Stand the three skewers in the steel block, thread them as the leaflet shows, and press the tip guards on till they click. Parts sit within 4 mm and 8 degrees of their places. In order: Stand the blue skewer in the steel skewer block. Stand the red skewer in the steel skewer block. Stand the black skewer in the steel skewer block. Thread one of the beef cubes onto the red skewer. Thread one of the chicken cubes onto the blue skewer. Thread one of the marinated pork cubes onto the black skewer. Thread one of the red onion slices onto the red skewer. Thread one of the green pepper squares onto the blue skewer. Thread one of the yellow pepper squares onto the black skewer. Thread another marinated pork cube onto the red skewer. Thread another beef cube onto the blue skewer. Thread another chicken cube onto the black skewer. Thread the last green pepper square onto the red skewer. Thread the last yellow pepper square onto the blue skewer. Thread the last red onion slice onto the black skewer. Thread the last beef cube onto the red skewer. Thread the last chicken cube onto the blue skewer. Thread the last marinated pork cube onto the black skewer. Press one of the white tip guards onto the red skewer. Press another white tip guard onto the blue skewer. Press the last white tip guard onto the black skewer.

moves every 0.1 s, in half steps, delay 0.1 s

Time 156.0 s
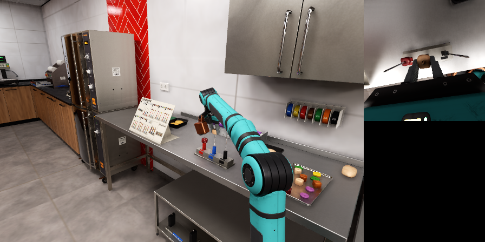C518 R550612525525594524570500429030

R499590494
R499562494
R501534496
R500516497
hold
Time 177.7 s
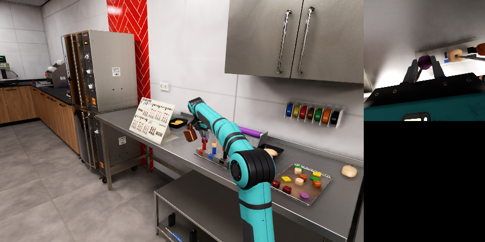C518 R537622540528593526568500427033

R499496497500500500515
hold
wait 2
R496494492
R487490484
R481482461
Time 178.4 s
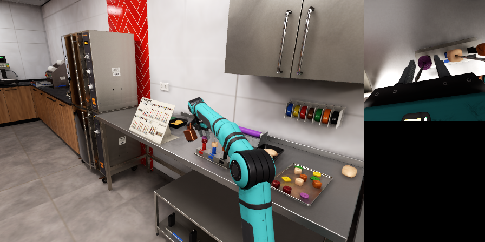C518 R537621540528593525568500426048

R478476432500502500500
R493476396
R517484367500504500500
R552490350500506500500
R582496346
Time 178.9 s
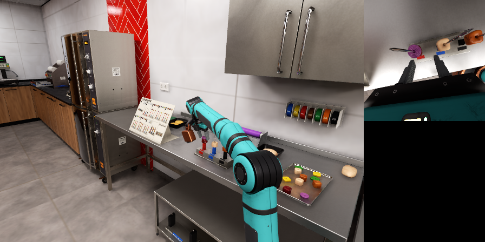C518 R536618525528593525567500426048

R609498358500506500500
R630498374
R644498392500504500500
R657496407499504502500
R664496418
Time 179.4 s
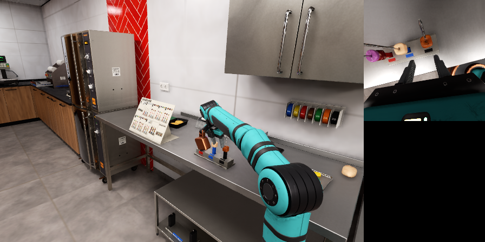C518 R557618501529593525565500424048

R668496425500504500500
R671498431498504499500
R673500434499504497500
R674504439499504497500
R677510442499504497500
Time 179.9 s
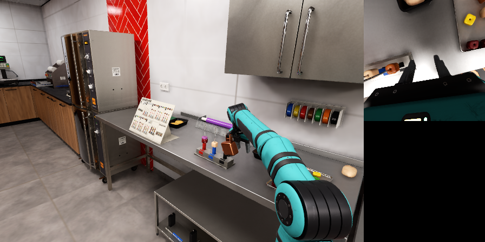C518 R585618489528593524563501423048

R678514447501506498500
R677518451
R678524455501506498500
R680528459499506497500
R681532464499506497500
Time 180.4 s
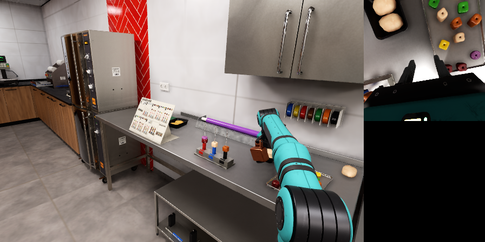C518 R621622478529593523561501421048

R679536469498508499500
R679538472
R678540473501508498500
R667542475501506498500
R644544478501506498500
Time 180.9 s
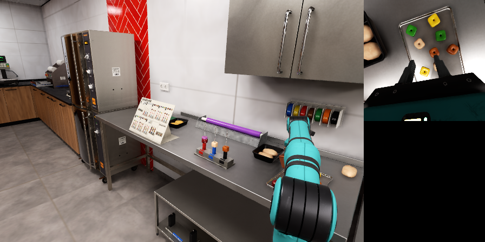C518 R654629473530593522558501419048

R609544483
R570544490
R538536494499502497500
R517524497
hold
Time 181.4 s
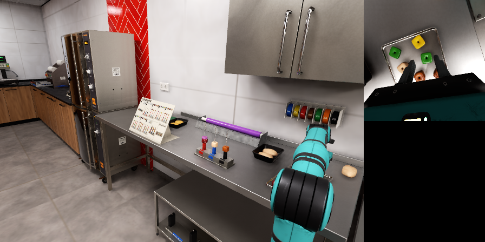C518 R671637470530593521557501418048

hold
hold
hold
R498506499500502500500
R498518499500504500500
R498538499
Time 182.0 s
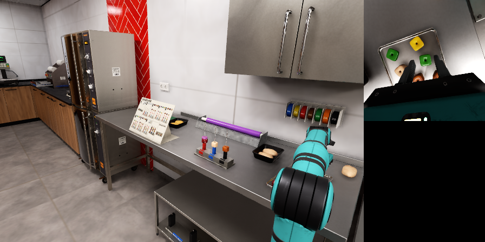C518 R672639471531593521556500417048

R501552498500504500500
R501554498500504500500
R501544498
hold
hold
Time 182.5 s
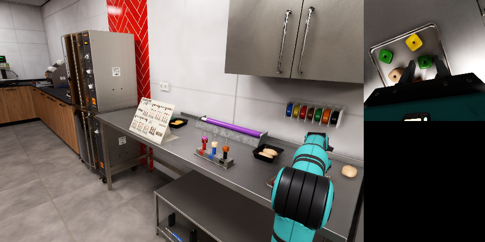C518 R672648471532593520554500416048

R497502497
hold
R499498497500500500482
hold
hold
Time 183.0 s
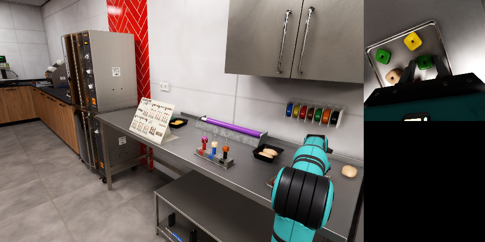C518 R672649471532593520554500416039

hold
hold
R498498499502500501493
R498498499502500501504
hold
R499498497
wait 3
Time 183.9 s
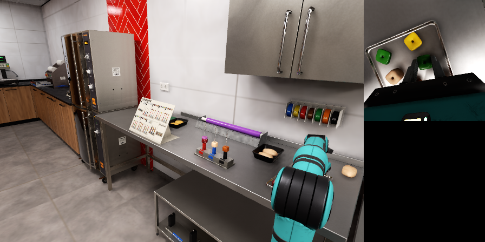C518 R672649471531593520554500416034

hold
R496484498
R493468501
R474440508500498500500
R450418520
R414410536500494500500
R381412552500492500500
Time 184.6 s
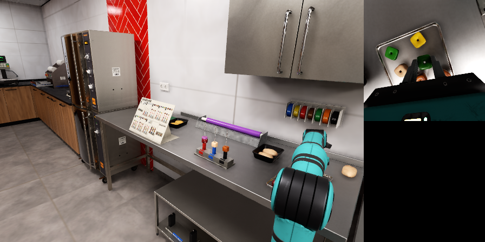C518 R667639473531593520554500416034

R357416560500490500500
R345420567500490500500
R339420567500490500500
R339420570502490501500
R340422569502490501500
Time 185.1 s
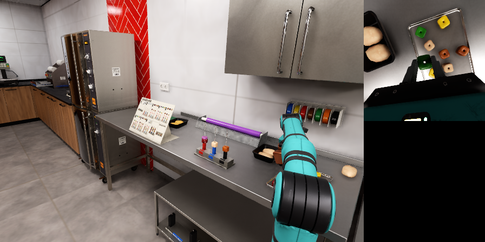C518 R642626484531593521559499419034

R340422570502492501500
R340422571502492501500
R337422573500492500500
R337424574500492500500
R338424574499492502500
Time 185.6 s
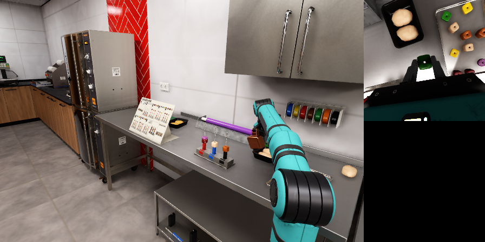C518 R613612498530593523563499422034

R341424574501492503500
R341424575501492503500
R339424576502492501500
R339426577
R337434574502494501500
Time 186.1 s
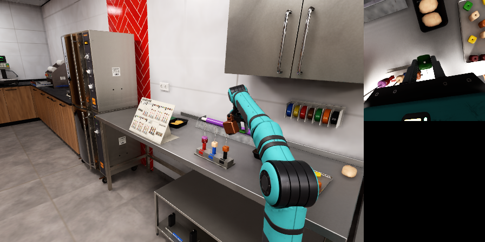C518 R580597513528593525566499425034

R337446568
R350466555
R371484542
R407506527500498500500
R444520515
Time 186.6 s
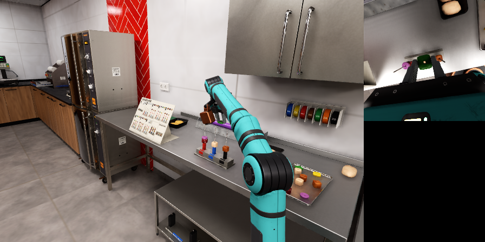C518 R556590523528593525568500426034

R472520505
hold
R494504498
R497500498
hold
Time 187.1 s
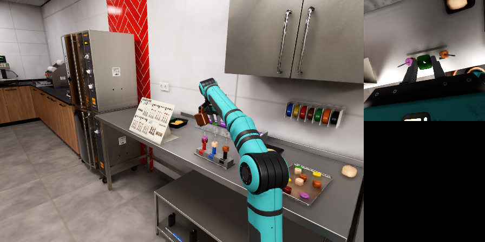C518 R550593525528593525568500427034

hold
R499504497
R498514496
R498528496
R499542494
R501570496
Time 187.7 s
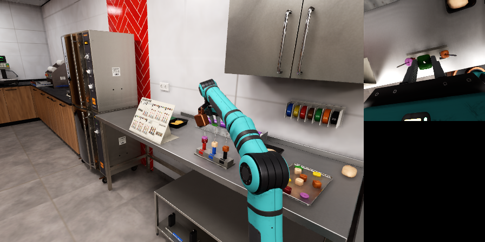C518 R550595525528593525568500427034

R501596496
R499612497
R498616496
R498596496
R498570496
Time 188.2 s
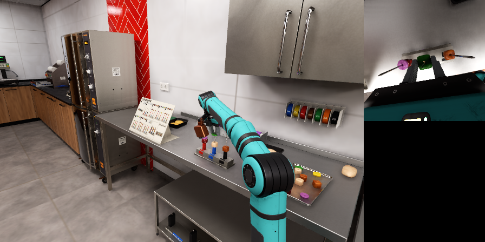C518 R550614525528593525568499427034

R499538494
hold
R499504497
hold
hold
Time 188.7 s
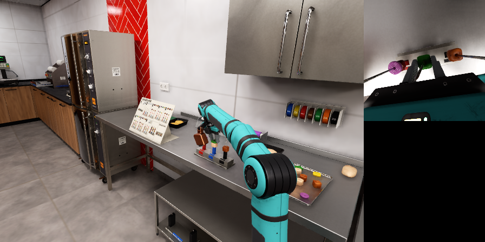C518 R550621525528593525568500427034

hold
R499498497500500500514
hold
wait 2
R498496496
R492490490
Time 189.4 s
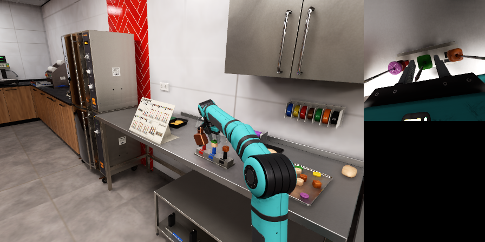C518 R550622525527593525568500427048

R484480477
R479468452
R480460426
R507466398
R542478381502502501500
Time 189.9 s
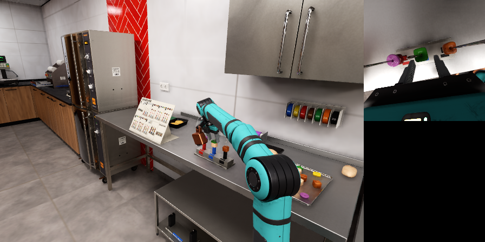C518 R548617517528593525568500427048

R583494375502508501500
R613506376500516500500
R635516384500526500500
R647520392498534499500
R658524403500544500500
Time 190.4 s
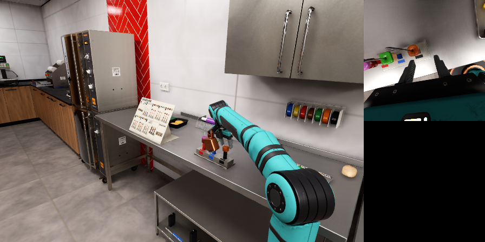C518 R567618495530593523560500420048

R665526414500550500500
R669528423500552500500
R673532429498550499500
R675534435499548497500
R674540439499544498500
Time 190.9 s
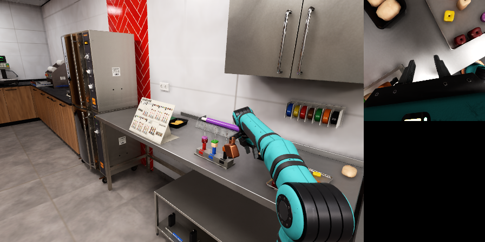C518 R598624481535593513533500406048

R674542444500540498500
R668544448500536498500
R650546454500532498500
R625548463500526498500
R588548474500518498500
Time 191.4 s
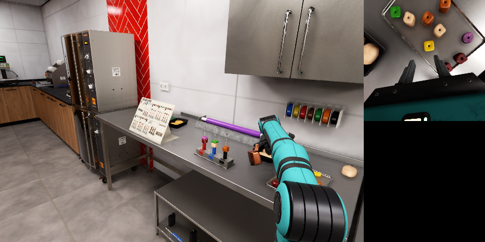C518 R628633472537593504511500401048

R553544484
hold
R510516495
hold
hold
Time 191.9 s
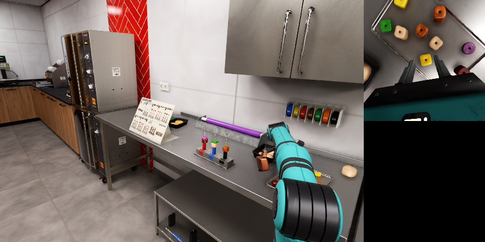C518 R635639470538593503507500400048

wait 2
R500508498
R500520498500502500500
R500540498
R498552498
R498552498
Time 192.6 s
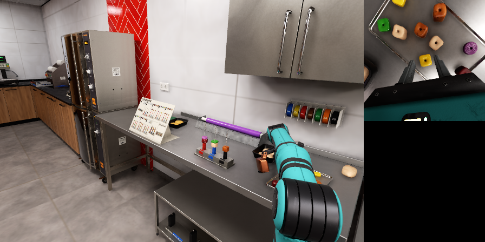C518 R635642470538593502506500400048

R498544498
hold
hold
R500504496
hold
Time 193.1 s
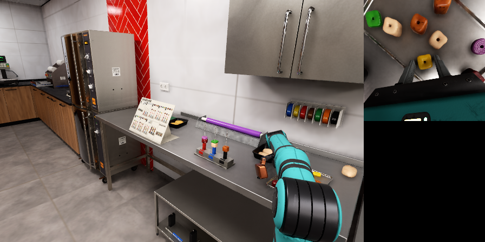C518 R635649470538593502506500400048

R500498496500500500482
R500498498
hold
hold
hold
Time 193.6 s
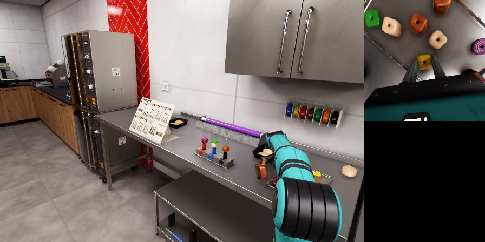C518 R635649470538593502506500400034

R498498498500500500493
R498498498500500500504
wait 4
R500484498
R496468500
R481438508500496500500
R460416520500490500500
R427400541500482500500
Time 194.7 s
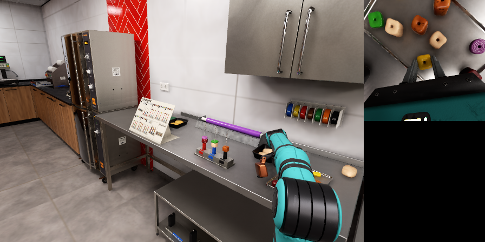C518 R634645470538593502507500400034

R400396556500474500500
R380396569500470500500
R370398575500466500500
R365398578502464502500
R363398580502462502500
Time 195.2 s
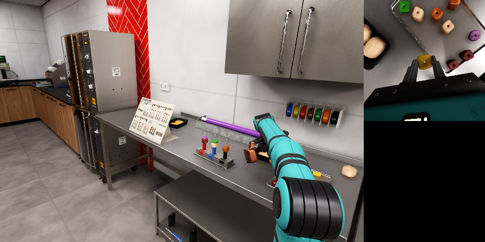C518 R615626482537593508523499403034

R363396580502460502500
R362396580500460500500
R361396578500460500500
R360398575500460500500
R362400572502460501500
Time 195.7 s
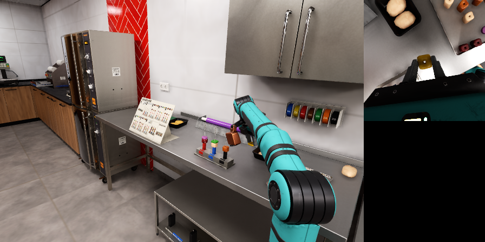C518 R590607497533593517546499411034

R369406566502460501500
R385422555502464501500
R407444543502470501500
R435474530502480501500
R461498518500488500500
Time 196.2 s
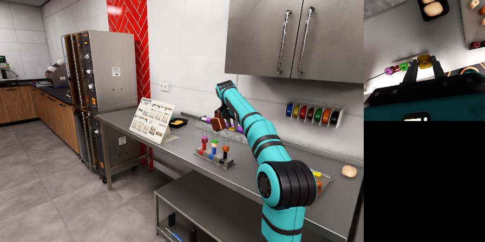C518 R568592508528593524565500424034

R478508508500494500500
hold
hold
hold
hold
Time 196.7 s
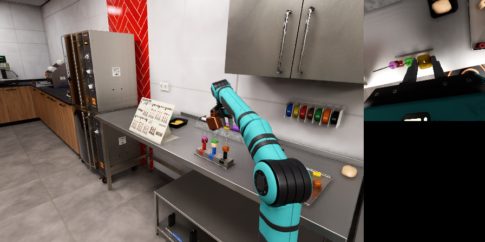C518 R564593510527593525568500427034

R498500496
R499502494
R499510494
R499518494
R498534496
R498552496
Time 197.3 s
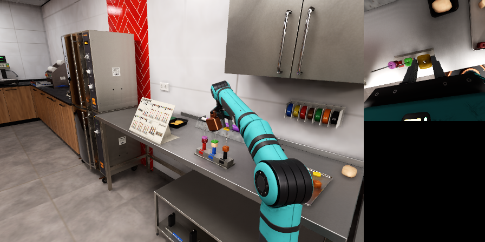C518 R564595510527593525568500427034

R498578496
R499600497
R499610497
R499606497
R499584497500502500500
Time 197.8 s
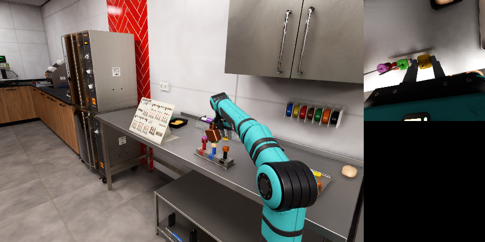C518 R564611510528593525568500427034

R499558494
R499532494
hold
hold
hold
